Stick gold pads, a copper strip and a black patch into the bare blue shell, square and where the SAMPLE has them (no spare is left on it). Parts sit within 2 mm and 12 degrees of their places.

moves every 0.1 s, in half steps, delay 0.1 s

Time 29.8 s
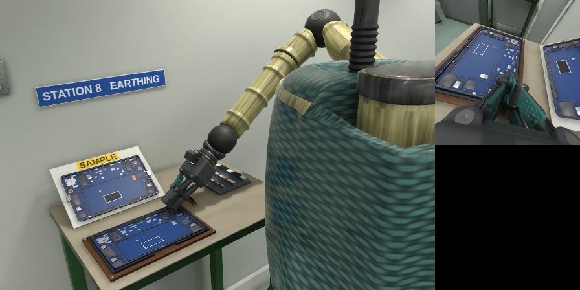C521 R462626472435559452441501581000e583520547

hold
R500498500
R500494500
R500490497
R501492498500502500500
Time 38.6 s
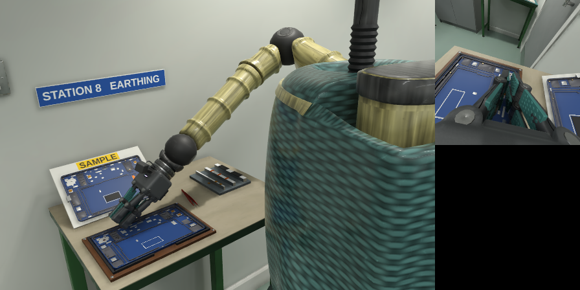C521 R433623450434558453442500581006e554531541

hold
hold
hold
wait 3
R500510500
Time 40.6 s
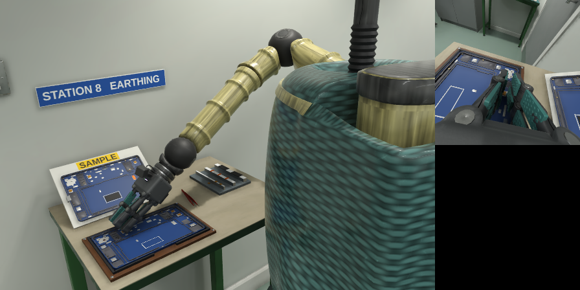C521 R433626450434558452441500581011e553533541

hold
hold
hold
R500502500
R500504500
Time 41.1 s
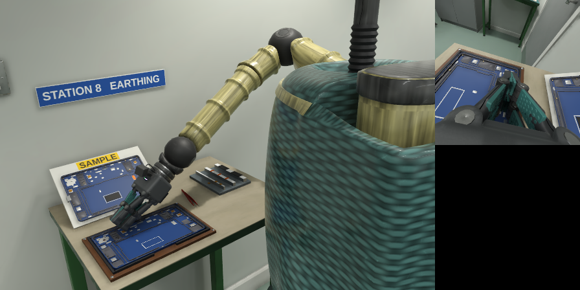C521 R433625449434558452441500581000e553532540

R500504500
hold
R500502500
hold
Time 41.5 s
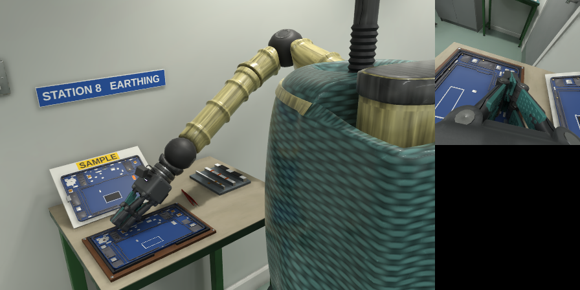C521 R433626449434558452441500581000e553533541

R500502500
hold
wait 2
R500500500
R500494500
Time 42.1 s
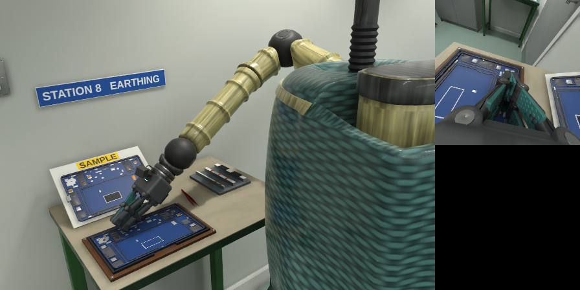C521 R433626449434558452441500581000e553533541

R500490500
R500490500500502500500
R502494501500506500524
R505494504500510500500
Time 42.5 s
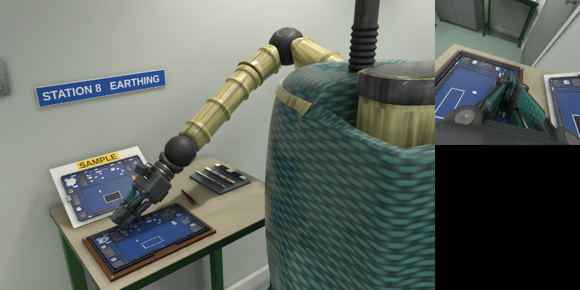C521 R433624450434559453442500582000e553532541

R510492507500516500500
R515488516500524500500
R522486524500530500500
R531486532500536500500
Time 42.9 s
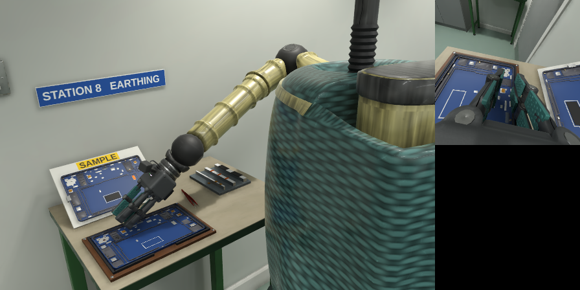C521 R436622452428559463455500589024e560545547

R538486540501536498500
R548488547501536498500
R553490553501538498500
R560492561500538500500
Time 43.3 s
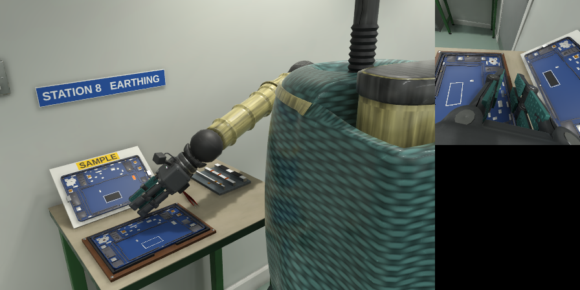C521 R445619462421560485481500598024e571560554

R565492564500538500500
R569494568500538497500
R570496571500538497500
R570498571501538498500
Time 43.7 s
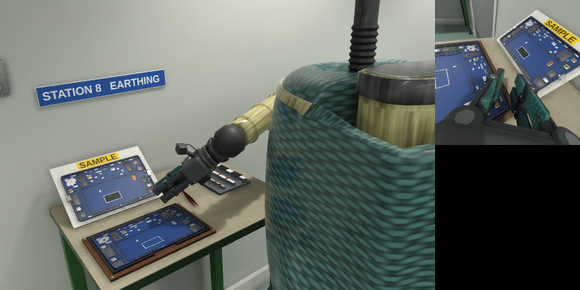C521 R460618476421561507510501600024e585565558

R571500572501538498500e562514510
R568502569501538498500e559512508
R566506565500538497500
R564506561500538497500
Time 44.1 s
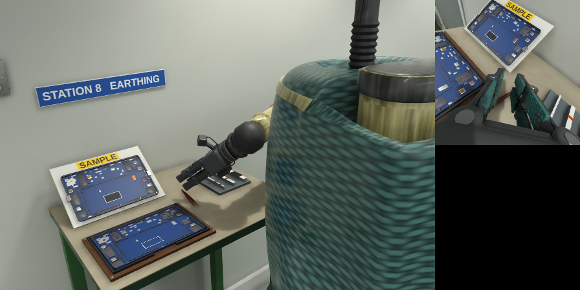C521 R476618491426561529537501593024e600568560

R556500558501538498500
R551508549501538498500
R543510543501536498500
R534510535501536498500
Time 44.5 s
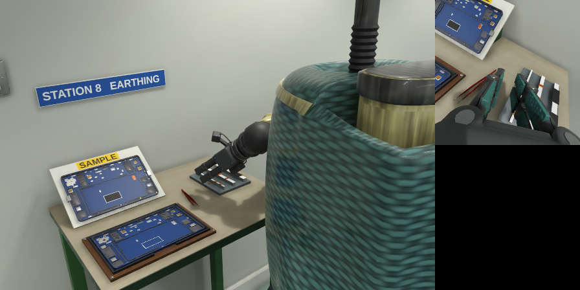C521 R488619504438561548562501579024e608569560

R526510526500534497500
R515510516500528497500
R509506511501520498500
R504504505500514500500
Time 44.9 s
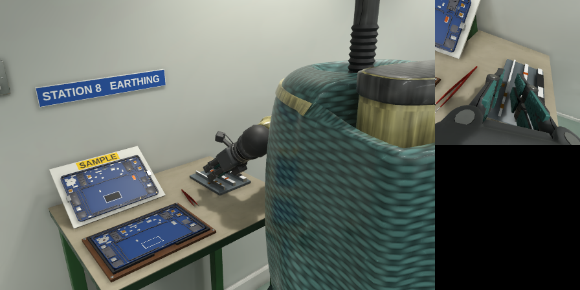C521 R493621509450562561578500563024e605572560

R502502501500508500500
R500502500
hold
hold
hold
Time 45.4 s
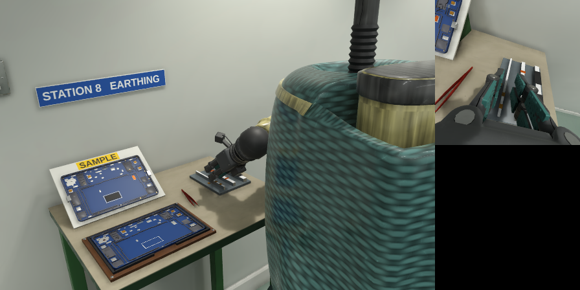C521 R494621509454562563581500559024e602573560

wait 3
R500506500500500500491
R500512500
R500510500
R498506499
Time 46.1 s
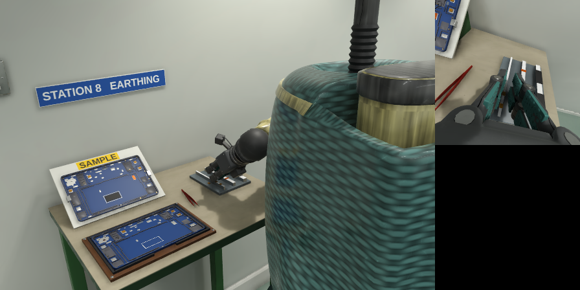C521 R494623510454562563581500559015e602574560

hold
R500502500
R500500500500500500492
hold
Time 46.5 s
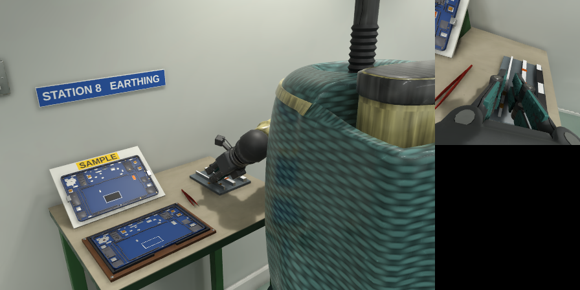C521 R494623510454562563581500559015e602574560

hold
hold
R500500500
R500500500500500500497
hold
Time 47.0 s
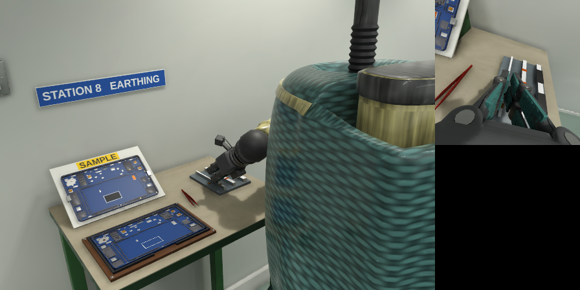C521 R494623509454562563581500559007e602574560

hold
R500496500
R500490500
R498492499
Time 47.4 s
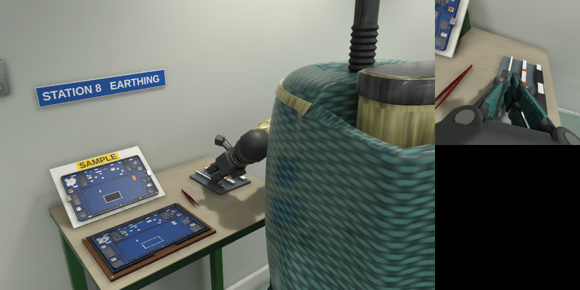C521 R494623510454562563581500559006e602574560

R498496496500496500500
R495496494500490500500
R490492490500484500500
R483488483500476500500
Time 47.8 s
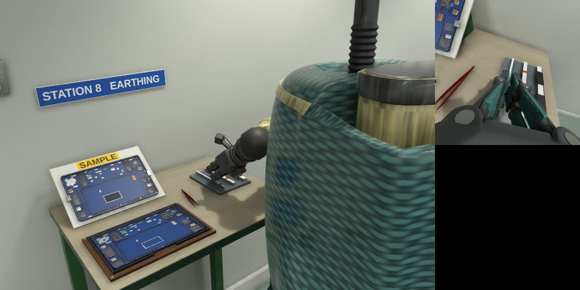C521 R493622509451562562579500562006e603573560

R474488474500470500500
R467490464498466499500e506488499
R459490455498464499500e491492499
R448490445500464500500e474494498
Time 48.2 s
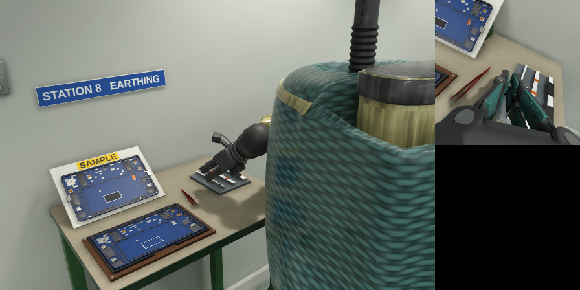C521 R488619503440562550564500577006e605569560

R440494436500464500500
R435496430500464500500
R431496428500466500500
R431496425498466499500
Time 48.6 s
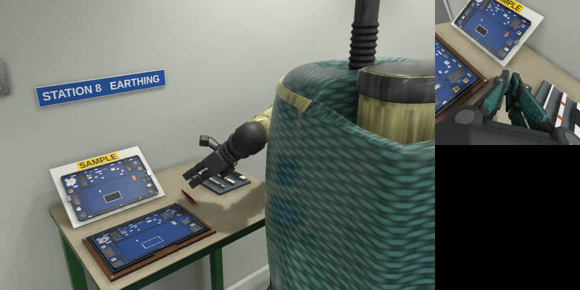C521 R475618490429563533541500591006e596568559

R429498424497466500500
R429500424499468502500
R429500421499468502500
R429502421500466500500
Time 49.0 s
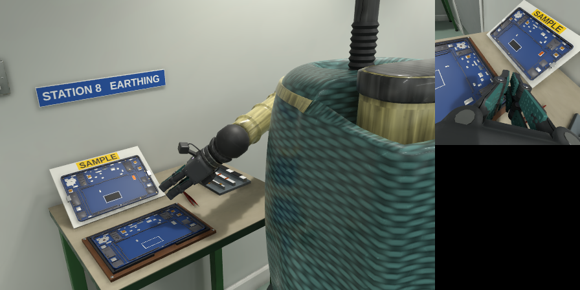C521 R458618471423563512515500599006e576565555

R429504424500466500500
R431504425499466502500
R432506426499466502500
R435506430499466502500
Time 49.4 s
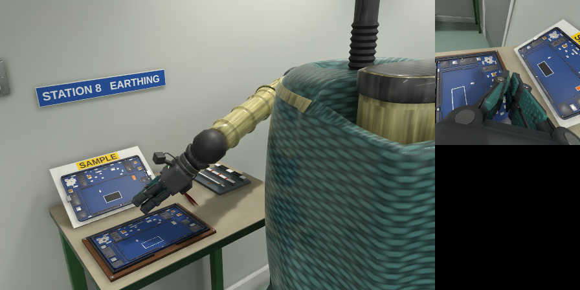C521 R442619455423563492490500600006e560563550

R439508434499464502500e444486474
R446510441499464502500e450478474
R455510450499464502500e456460473
R463510459498464499500e460442471
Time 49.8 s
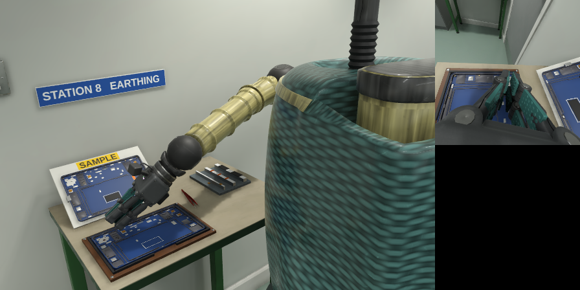C521 R431620443426562475468500595006e551560545

R472510467498468499500e464430469
R481508479499474502500
R489506487499480502500
R494504495500488500500
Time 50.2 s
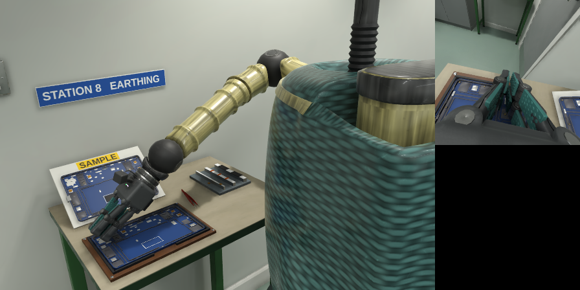C521 R424622435434562457446500584006e543546539

R497502498500494500500
hold
hold
R500498500
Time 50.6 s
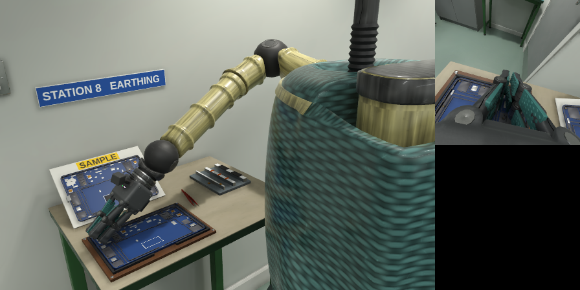C521 R424623435436562453441500581006e541540536

hold
hold
hold
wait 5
R500510500
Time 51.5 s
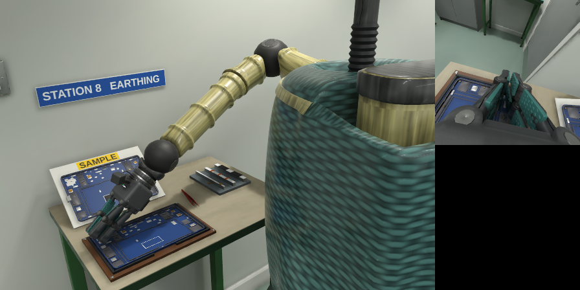C521 R424623435436562453441501581006e541539536

R501518498
R501516498
R500508500
hold
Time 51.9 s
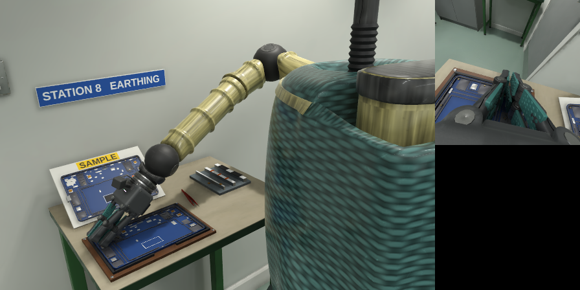C521 R424626434436561453441501581006e541543536

R500502500500500500506
hold
hold
hold
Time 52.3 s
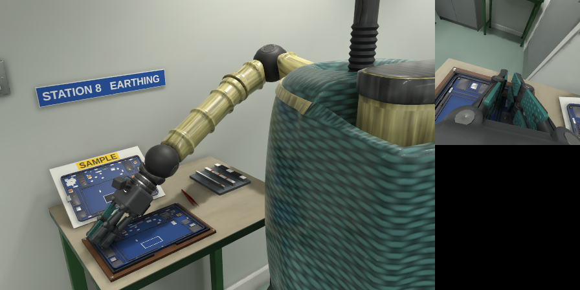C521 R424626434436561453441501581012e541543537

hold
hold
R500496500
R500492500500500500494
R500494500500500500488
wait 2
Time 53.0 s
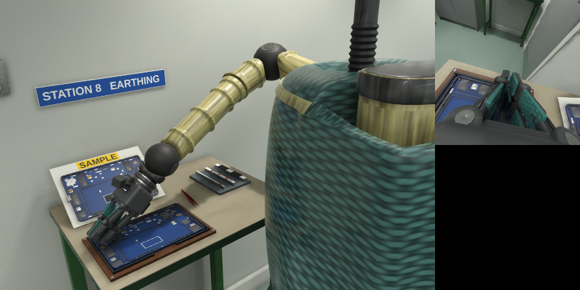C521 R424625435436561453441501581000e541542536

hold
R498500499
R500502500
R500504500
hold
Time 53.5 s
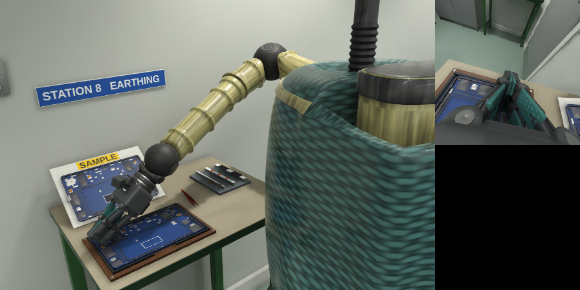C521 R424625435436561453441501581000e541543536

R500502500
R500502500
R500502500
hold
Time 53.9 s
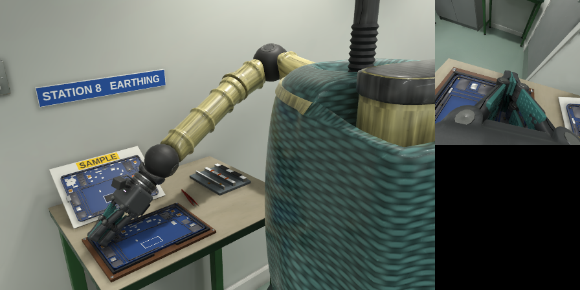C521 R423626435436561453441501581000e541543536

hold
R500500500
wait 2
R500502500
hold
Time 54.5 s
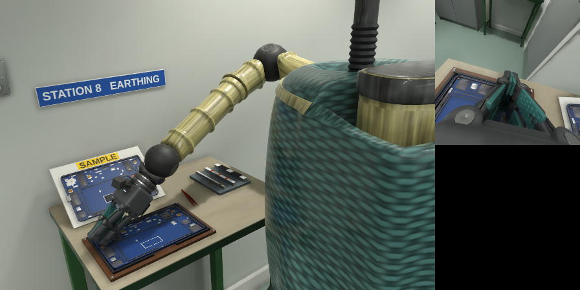C521 R423626435436561453441501581000e541543536

hold
hold
R500500500
R500494500
R500488500
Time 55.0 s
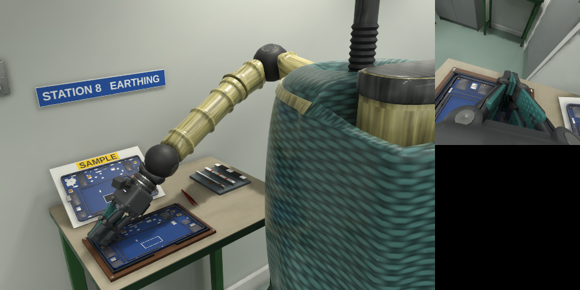C521 R423626435436561453441501581000e541543536

R503488502501500498500
R507492507502500497522
R516492519504500495500
R525488533505500494500
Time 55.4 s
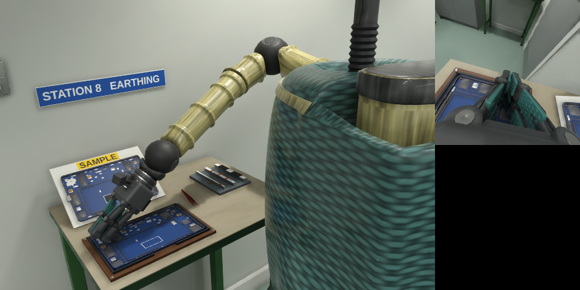C521 R425624436437563454441501581012e541538535

R539484548506500492500e532410486
R550482561507500490500e548418495
R557484571507500490500e563442511
R560486574507498490500e578480532
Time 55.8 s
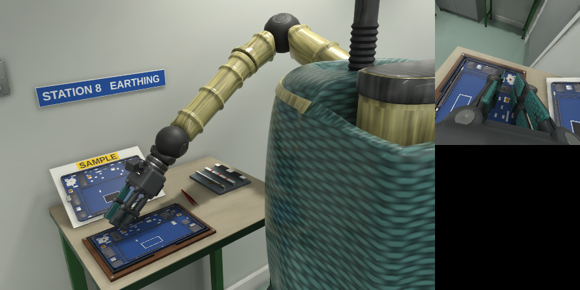C521 R434620448441569457442500581022e549521534

R564492576507498490500e590516550
R564496579506500492500e595532557
R566496580506500492500e596534552
R565496577506500492500e596532545
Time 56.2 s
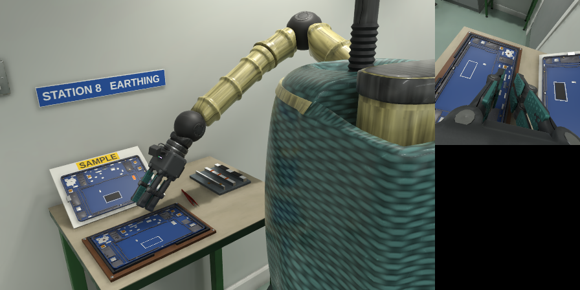C521 R448618465445574460441500581022e567521543

R564498579503500492500e595530537
R564502579503500492500
R564502579506500492500
R564502579506500492500
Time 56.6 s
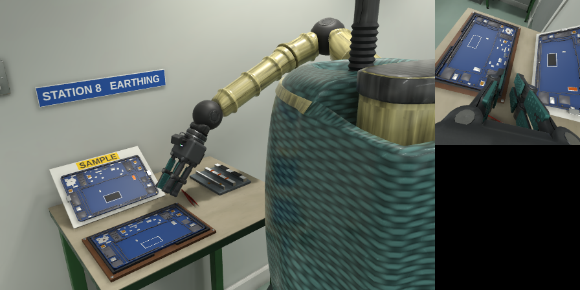C521 R462618482449578463442501581022e588526551

R564506579506500492500
R564508579506498492500
R560510574507498490500
R553512566507500490500
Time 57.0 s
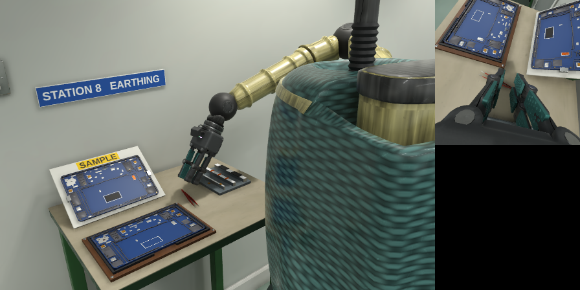C521 R476619499454582466441500581022e608531555

R543512553507500490500
R532512541506500492500
R518508526505500494500
R509504514
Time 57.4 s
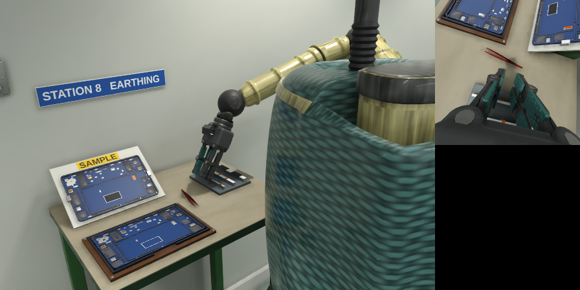C521 R485621509459586469441500581022e618532555

R503502507
hold
hold
hold
hold
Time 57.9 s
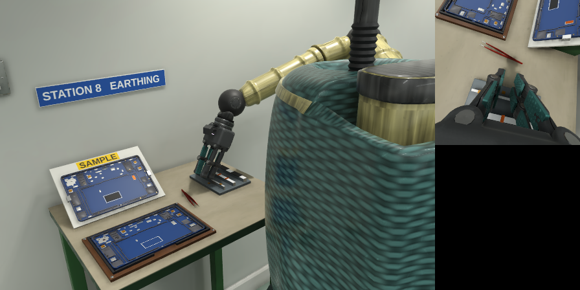C521 R486621511460586470441500581022e619532555

hold
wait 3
R500512500500500500494
R498524499
R498524499
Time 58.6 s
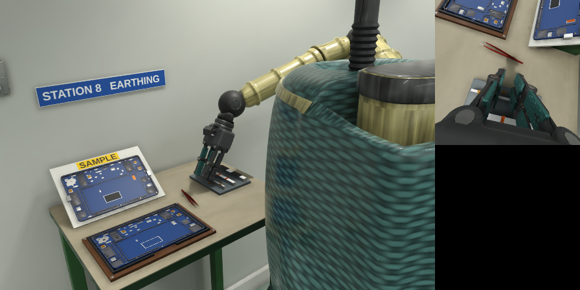C521 R486623511460586470441500581017e619533555

R500518500
R500512500
R500506500
hold
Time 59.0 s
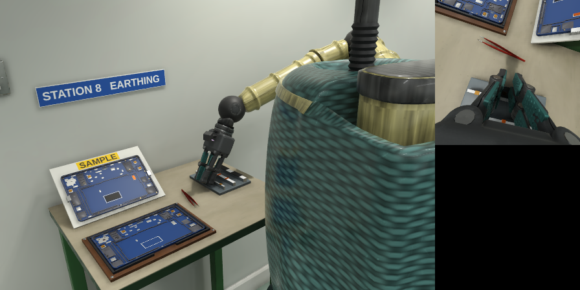C521 R486627511460586470441500581016e618535555

R498502499500500500491
hold
hold
hold
hold
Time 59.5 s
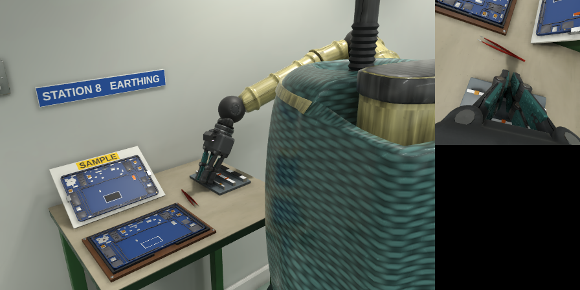C521 R486627511460586470441500581007e618535555

hold
R500496500
R500488500
R500482500
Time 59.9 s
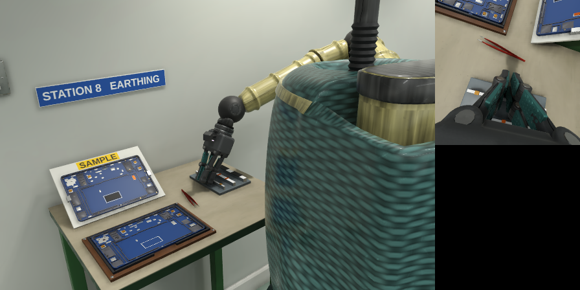C521 R486627511460586470441500581007e618535555

R503480500
R508486503
R513492507
R511498505
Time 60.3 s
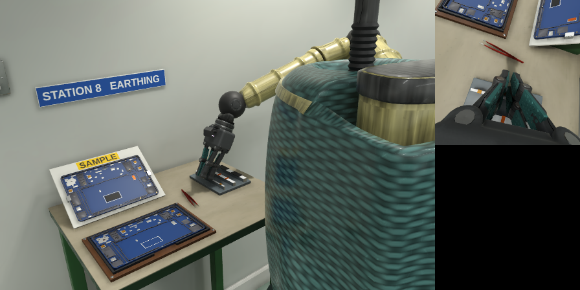C521 R486623511460586470441500581007e619533555

R506502502
hold
hold
R500500500
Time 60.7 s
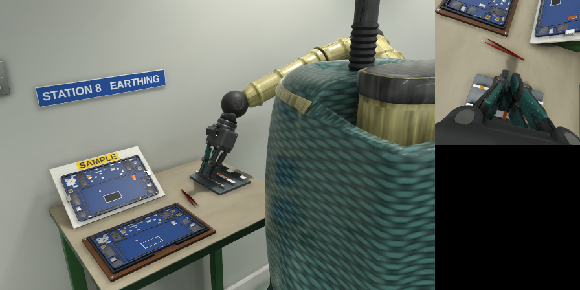C521 R488623512460586470441500581007e621533555

hold
hold
R500504500
R500506500
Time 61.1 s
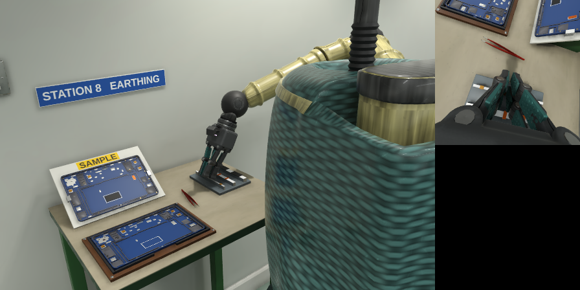C521 R488623512460586470441500581007e621533555

R498506499
hold
R500502500
R500502500500500500508
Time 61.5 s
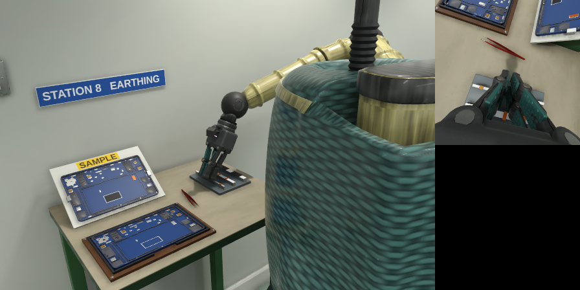C521 R488624512460586470441500581007e621534555

hold
hold
hold
hold
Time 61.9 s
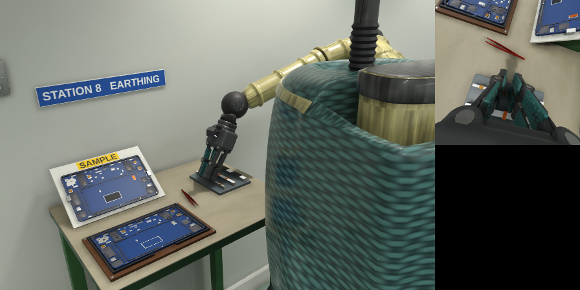C521 R488624512459586470441500581015e621534555

hold
R498496499
R498490499
R500492500500502500500
R500496500500506500513e501486496
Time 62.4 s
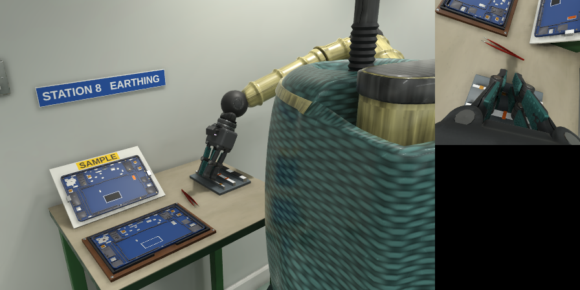C521 R488623512460586470441500581015e621533555

R500496503499512502500e505482494
R500496503498516503500
R502496504496524505500
R503496507497530508500
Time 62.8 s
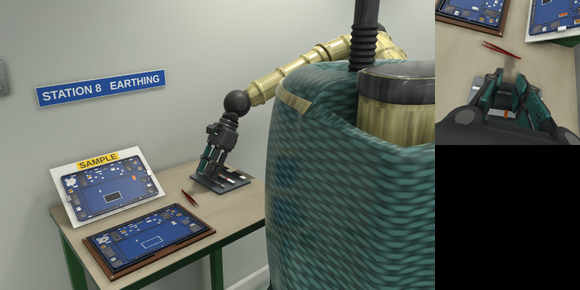C521 R488622513454585475453501588028e623528553

R504494508497534508500
R507494507497536508500
R507494510499538509500
R507496510499538509500
